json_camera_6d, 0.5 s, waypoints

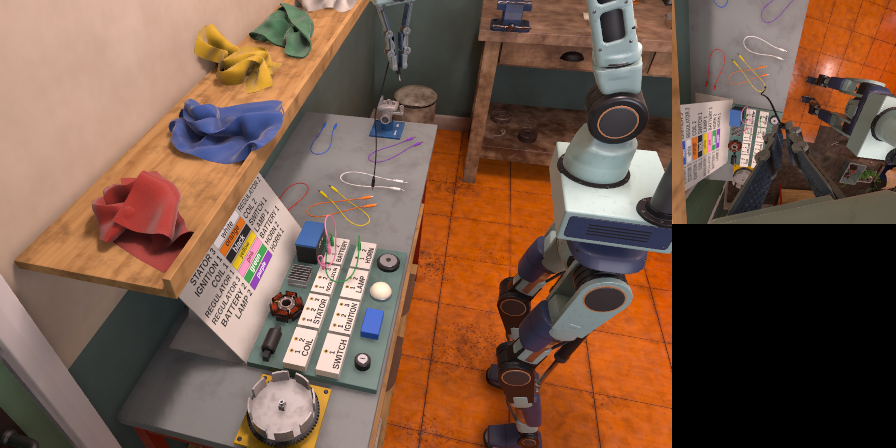R 133 -355 1070, 13 80 59, 97 -23 10, 8. Base. Camera 1721, -3 -75 -66
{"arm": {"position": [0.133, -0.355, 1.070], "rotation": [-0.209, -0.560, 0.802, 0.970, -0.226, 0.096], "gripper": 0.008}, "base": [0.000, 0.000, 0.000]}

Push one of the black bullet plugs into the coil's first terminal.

{"arm": {"position": [0.141, -0.216, 0.927], "rotation": [-0.620, -0.562, 0.548, 0.784, -0.471, 0.404], "gripper": 0.000}, "base": [0.000, 0.000, 0.000]}
